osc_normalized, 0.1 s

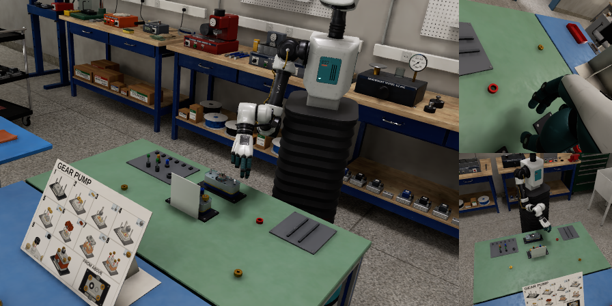R 492 -230 155, 1 1 -100, 98 19 1, 35, tips 15 22 124, 24 72 125, 6 72 125, -10 40 66, -21 39 60. Base. Camera 1917 15 905, -88 -19 -43, -25 96 9

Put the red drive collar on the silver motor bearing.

[0.094, 0.113, -0.081, -0.001, 0.012, 0.139, 0.26, 0.000, 0.000, 0.000, 0.000, 0.000, 0.000, 0.000, 0.000, 0.000, 0.000, 0.000, 0.000, 0.000, 0.000, 0.000, 0.000, 0.000, 0.000]
